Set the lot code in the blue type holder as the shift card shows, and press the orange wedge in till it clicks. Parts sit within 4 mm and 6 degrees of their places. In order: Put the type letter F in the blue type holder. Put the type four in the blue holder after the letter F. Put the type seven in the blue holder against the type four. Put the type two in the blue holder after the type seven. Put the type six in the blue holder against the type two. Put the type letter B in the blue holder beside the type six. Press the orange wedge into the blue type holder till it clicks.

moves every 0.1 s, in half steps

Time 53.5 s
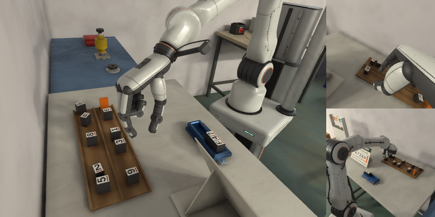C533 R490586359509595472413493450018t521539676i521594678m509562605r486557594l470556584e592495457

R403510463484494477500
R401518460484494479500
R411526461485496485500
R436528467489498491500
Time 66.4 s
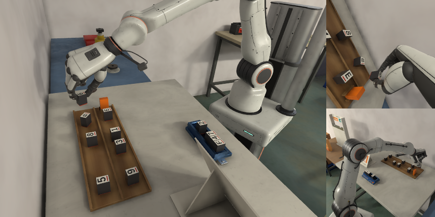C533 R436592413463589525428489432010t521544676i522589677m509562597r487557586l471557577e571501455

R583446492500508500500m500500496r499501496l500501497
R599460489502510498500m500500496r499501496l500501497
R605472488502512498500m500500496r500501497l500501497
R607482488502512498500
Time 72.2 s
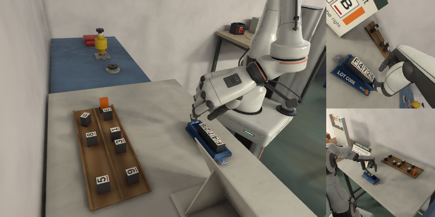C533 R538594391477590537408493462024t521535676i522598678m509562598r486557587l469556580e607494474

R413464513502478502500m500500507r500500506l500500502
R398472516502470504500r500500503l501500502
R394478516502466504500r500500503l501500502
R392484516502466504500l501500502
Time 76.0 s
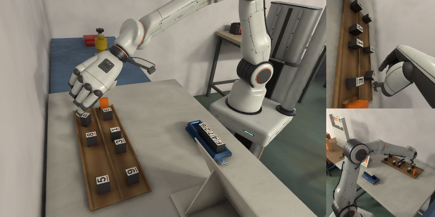C533 R443598398447585504477490403024t521534676i522598678m509562605r486557594l469555585e569502456

R500528496
R502526500t501502500
R502516500t501508500i500493500
R502506502t500511500i500490500
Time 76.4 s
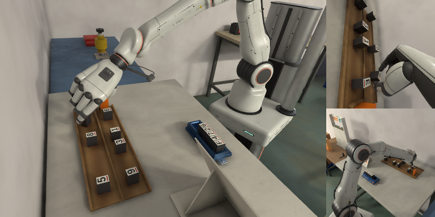C533 R442604396446584503477490403021t521537676i522597678m509562605r486557594l469555585e567503455

Rt500510500i500490500
Rt500502499i500498499
Rt501510497i501490497m500500497r500500497l501501497
R502496500t502519494i503482494m500500495r500500496l501501496
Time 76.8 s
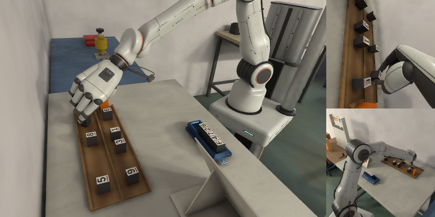C533 R442605397446584503477489403012t521543676i522591677m509562605r486557593l469555584e567503455

R502480500t502523493i503479493r500500496
R504460500t502523493i503479493m500500495r500500496l501501496
R516440501500502500500i503478493m500500496r500500496
R530430502500506500500m500500496r500500496l501501497
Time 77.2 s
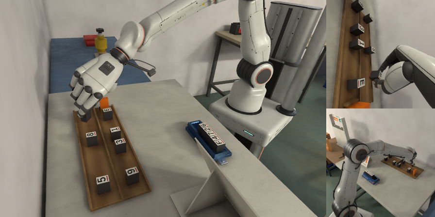C533 R443597397446584503477489403010t522544676i522590677m509562598r486557588l470557579e571501456

R554436500500512500500m500500496r500501496l500501497
R576450500500520498500m500500496r500501496l500501497
R578466500502522498500m500500496r500501496l500501497
R564478501502520500500m500500496r499501496l500501497
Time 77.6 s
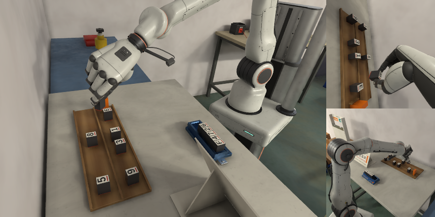C533 R457586397447584510465489407010t522544676i522589677m509562593r486558583l470558575e588496460

R554488500502516500500
R548490500502514498500m500501497r499502498l500501498
R544494501500514498500
R542494501500512498500
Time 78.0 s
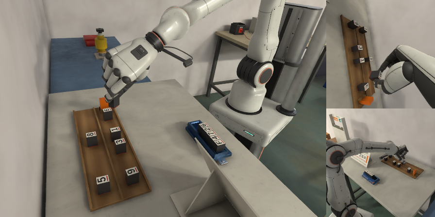C533 R468584397449584516455489411011t522544676i522589677m509563589r486559580l469559572e598494463

R540494501500512498500m500501500r500502499
R540494501502512500500
R544498501502514500500
R546496501500514500500
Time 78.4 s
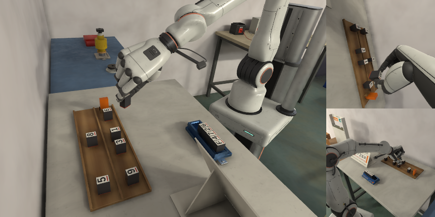C533 R477583397450584521447489416011t522544676i522589677m509564589r486561579l469559572e605494467

R554496500500516500500
R562498501500520498500
R568498499500522498500
R586500499502526498500
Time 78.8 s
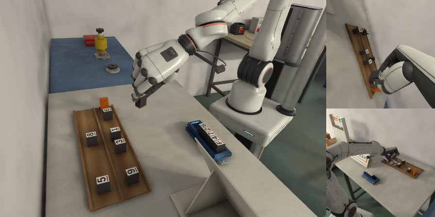C533 R490583397454585527436489424011t522544676i522589677m509564589r486561579l469559572e611494472

R602504498502530500500
R610508498502534500500
R608514500502534498500
R606520498502534496500
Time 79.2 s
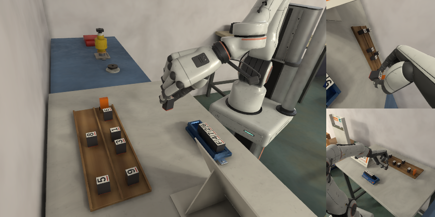C533 R514584398460584536420488441011t522544676i522589677m509564589r486561579l469559572e613495480

R604526498502534496500
R596536497502528496500
R584544498502522494500
R554542498
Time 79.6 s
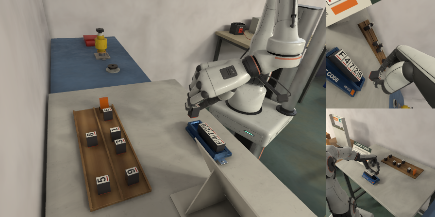C533 R533590397467584542411487457011t522544676i522589677m509564589r486561579l469559572e608494478

R530536498502506494500
R512522501
hold
R500500502
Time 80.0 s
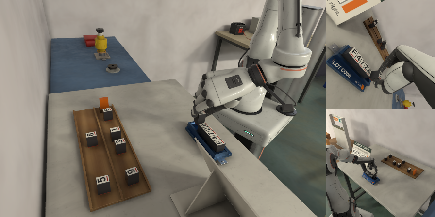C533 R539596397470585544409489460011t522544676i522589677m509564589r486561579l469559572e607494475

hold
hold
hold
R500502500
R498502502
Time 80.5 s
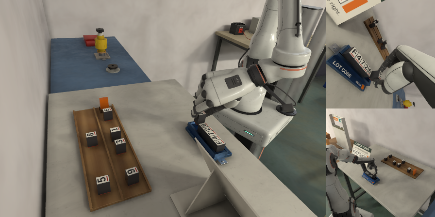C533 R539596397471585544409490460011t522544676i522589677m509564589r486561579l469559572e607494474

hold
hold
R500500500
R502508498
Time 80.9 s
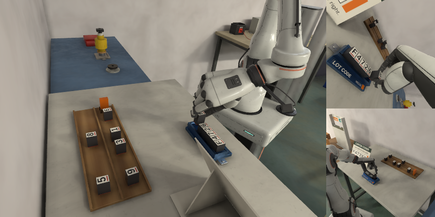C533 R539597397471585544409490460011t522544676i522589677m509564589r486561579l469559572e607494474

R502516496500502498500
R502520496
R500518498500500498500
R500518498
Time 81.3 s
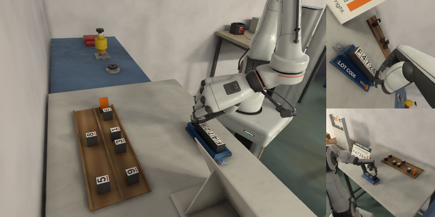C533 R539601396473585545408491461011t522544676i522589677m509564589r486561579l469559572e606494471

R500516500
R502514500
R502510500
hold
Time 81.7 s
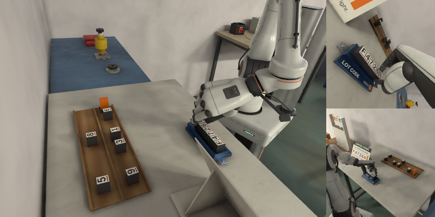C533 R539604396473585545408491461011t522544676i522589677m509564589r486561579l469559572e606494469

R500500500
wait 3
R498500502t501515496i502486496
Rt500504499i500497499
Rt500499500i500501500
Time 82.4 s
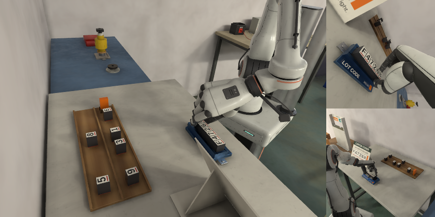C533 R539604396473585545408491461011t522544676i522590677m509564589r486561579l469559572e606494469

R500500500t500498500i500501500
Rt500498500i500501500
R500496502t500498500i500502500
R500482502t500494500i500506500m500500503r500499502l500499502
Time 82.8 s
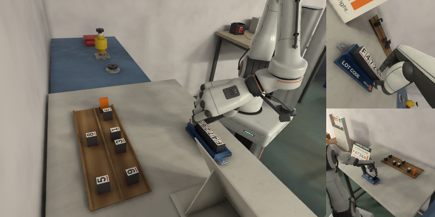C533 R539604395473585545408491461015t521541676i521592677m509564589r486561579l469559572e606494469

R498466502t500494500i500506500m500501506r500495505l501496504
R490458505i500504500m500497511r500497508l500498506
R473458510t500498500m499498511r500499505l501499504
R446462518498500500500m499499508r500500504l501499508
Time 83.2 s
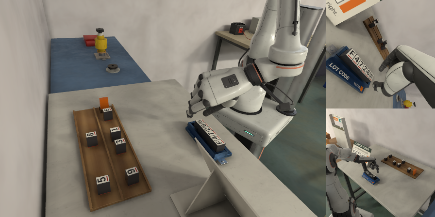C533 R535595397473585544408491461023t521536676i522598678m509561601r486558587l469557578e607494473

R420468526496498500500m500500503r500500503l501499506
R405476533496498500500m500500503l501499505
R397478536494498500500r500500503
R395482536492498499500r500500503
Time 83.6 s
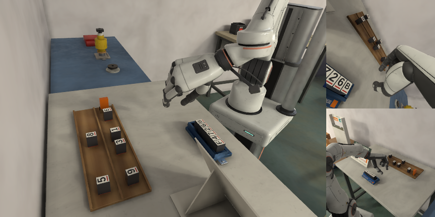C533 R514590403475588541409492460023t521535676i522599678m509561604r486557591l470555584e610494475

R395484536492498501500r500500503l500500501
R393486536494498502500r500500503
R393488536494498502500
R393492536492498501500
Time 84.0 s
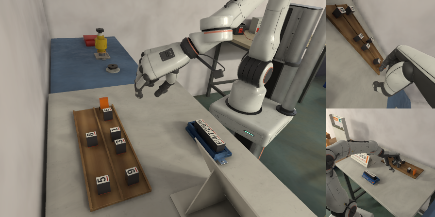C533 R491587411476590537409492460023t521535676i522599678m509561605r486557594l469555585e608494470

R393494536492498501500
R393498534494498502500
R393500534494498502500
R399504532494498504500
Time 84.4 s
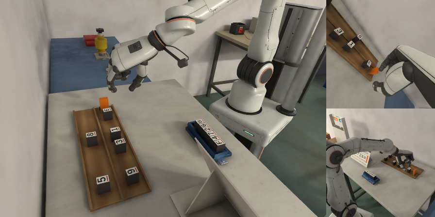C533 R471587417477592533409492459023t521535676i522599678m509561605r486557594l469555585e598494463

R410508527494498504500
R434516519
R459518511
R482510505
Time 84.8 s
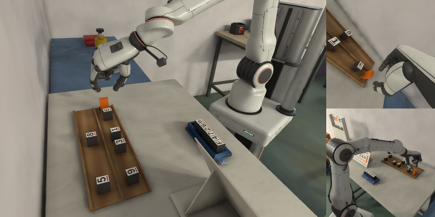C533 R455590421476592530409490459023t521535676i522599678m509561605r486557594l469555585e588496459

hold
hold
hold
R502500500
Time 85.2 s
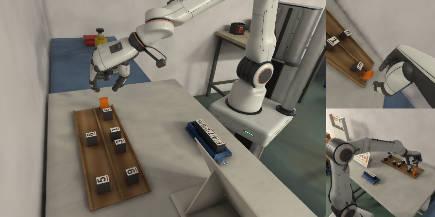C533 R455590421475592530410489459023t521535676i522599678m509561605r486557594l469555585e587496459

R500502500
R494508496
R489518491
R489526491
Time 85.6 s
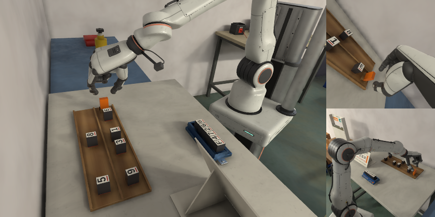C533 R453593420476592530410490459023t521535676i522599678m509561605r486557594l469555585e585496458

R492530493
R496530496
R500528500
R502522502
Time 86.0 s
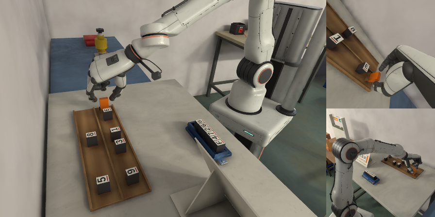C533 R452600419476592530410490459023t521535676i522599678m509561605r486557594l469555585e581498456

R502518502t500501500
R502512500t500507500i499494500
R500506502t500510501i500490501
Rt500510500i500490500
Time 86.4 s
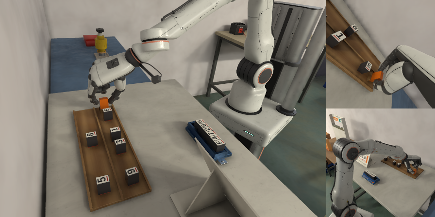C533 R452603419476592530410490459013t521542677i521592678m509561605r486557594l469555585e580498456

Rt500499500i500499500
R502498500t501510496i501489496m500501499r500500498l501500498
R502494500t503527491i504474491m500500496r500500496l501501496
R502480500t505541484i507461484m500500495r500500496
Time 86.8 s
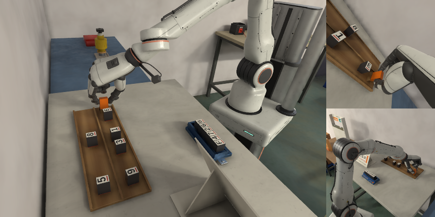C533 R452602419475592530410489459010t521544676i522589677m509562602r486557591l470556582e580498456

R504462500i507462484m500500495r500500496l501501496
R510446499t504540484i507462484m500500495r500500496l501501496
R522436496m500500496r500500496
R555440492498500502500m500500496r500501496l500501497
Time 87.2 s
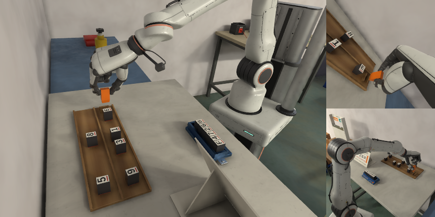C533 R456590418475592530410489459009t521545676i522589677m509562597r486557586l470557578e585496458

R585452486498500506500t505540484m500500496r500501496l500501497
R606468484495500514500
R612480484493502517500m500500496r499501496l500501497
R616490483491502517500
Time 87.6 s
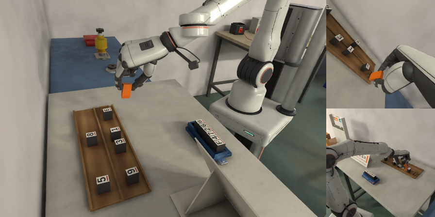C533 R478584414464590525412476460009t521545676i522589677m509562592r486558582l470558574e606494467

R614496481493500514500m500501497r499501497l500501498
R612502480498500506500
R608504480500502498500m500502498r500502499l500501499
R606508478503502488500
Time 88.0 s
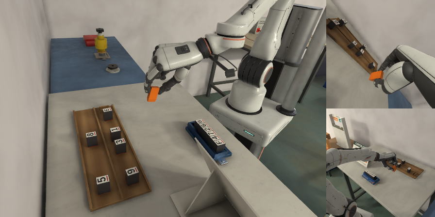C533 R502583410460589523413471461010t521545676i522589677m509564589r486559580l469560573e619496481

R606512476507500481500
R604516476510500475500
R602520476510502475500
R594526477507502481500
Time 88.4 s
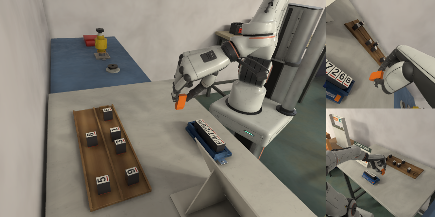C533 R525587405472592529410485460010t521545676i522589677m509564589r486560580l469560572e619497489

R584530478505500488500
R561532485
R535530491500500494500
R514518495
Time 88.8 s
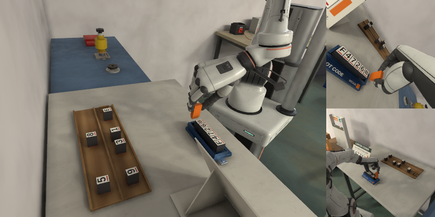C533 R536594402475592530409489460010t521545676i522589677m509564589r486560580l469560572e614497490

hold
hold
R498500500
R500500498500502498500
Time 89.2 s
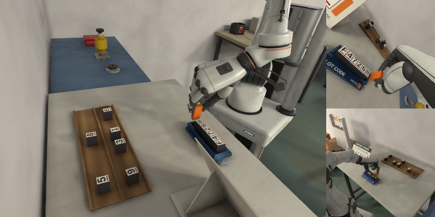C533 R536594402476592530409490460010t521545676i522589677m509564589r486560580l469560572e614497490

R503506492500506496500
R503510488500508496500
R503512490
R502512496
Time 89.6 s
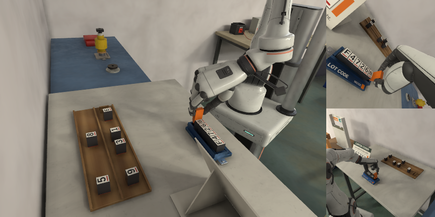C533 R537596400479593531407492464010t521545676i522589677m509564589r486560580l469560572e612496485

R500514498
R500518500
R500520502
R500518502
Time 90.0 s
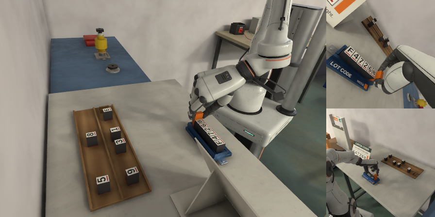C533 R537600400479593532407492463010t521545676i522589677m509564589r486560580l469560572e611495483

R498518502
R498518504
R498518504
R498526506t507540484r499501499
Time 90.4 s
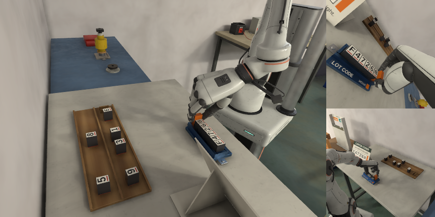C533 R537602400479593531407491464010t520545676i522589677m509564589r486560580l469560572e611495482

R497532508t506539484i507461483
R495536508
R495536510
R495534510502500498500
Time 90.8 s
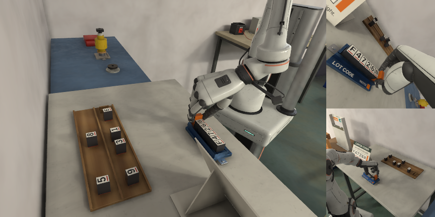C533 R537603400479593531407491464010t519545675i522589677m509564589r485561579l469560572e611495481

hold
hold
R496522506
R498512504
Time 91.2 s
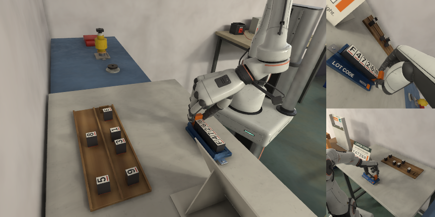C533 R537603400479593531407491464010t519545675i522589677m509564589r485561579l469560572e610495481

R500504502
R500496500
R500496500
R500496500
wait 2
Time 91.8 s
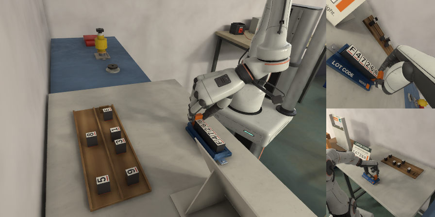C533 R537602400479593532407492464010t520545676i522589677m509564589r485561579l469560572e611495482

R500498500t502521494i503480494
Rt499500500i500499500
Rt500499500i500501500
Rt500499500i500501500
Rt500499499i500501499
Rt500498500i500502500
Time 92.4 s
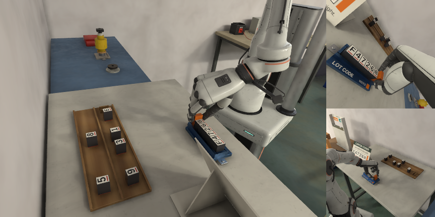C533 R538602400479593531407492464015t519542676i522592678m509564589r485561579l469560572e611495482

Rt501490500i500509500m500497504r500498505l501497503
R500498502t502485501i500516501m500499505l500498504
R500486502t502482500i500519500m499498512r501496506l501497508
R500468502t501482500i500518500m500498510r500499507l501499505
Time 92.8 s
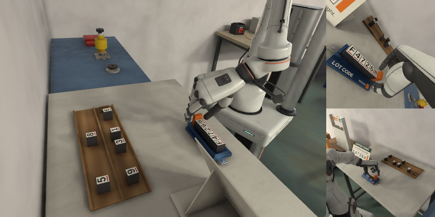C533 R538601400479593532407492463035t521528676i521607678m509562595r486558585l469557577e611495483

R500444500t500488500i500511500m500500509
R502428502i500505500m500501505r500500506l501500502
R507414509r500500503l500500502
R513410515r500500503l500500502
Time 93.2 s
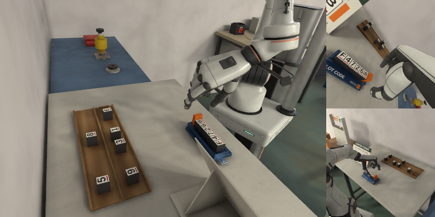C533 R538586400479593531407491463053t521516676i521617678m509562605r486557592l469556581e614497490

R519414519m500500501r500500502l500500502
R522428522l501500502
R521446520
R515466515l501499501
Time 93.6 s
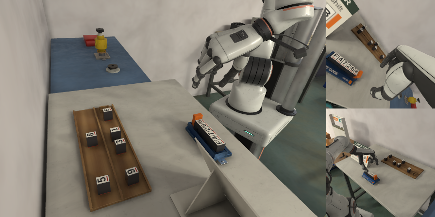C533 R543570405479593531407491463053t521516676i521617678m509562605r486557594l470556584e615500500

R507484509
Rl500499501
hold
hold
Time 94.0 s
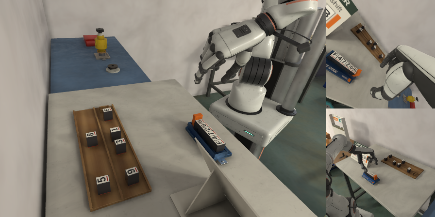C533 R544568406479593531407491464053t521516676i521617678m509562605r486557594l470555584e615501501

hold
hold
hold
hold
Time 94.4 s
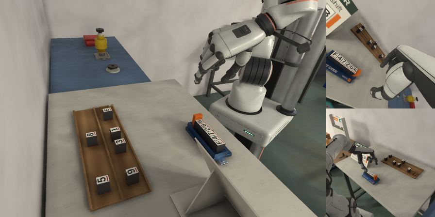C533 R544568406479593532407492464053t521516676i521617678m509562605r486557594l469555585e615501501

hold
hold
hold
hold
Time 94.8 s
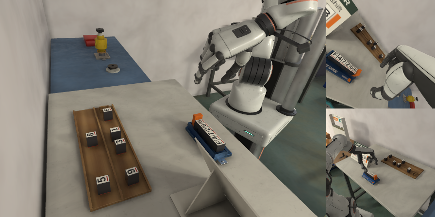C533 R544568406479593532407492464053t521516676i521617678m509562605r486557594l469555585e615501501

done
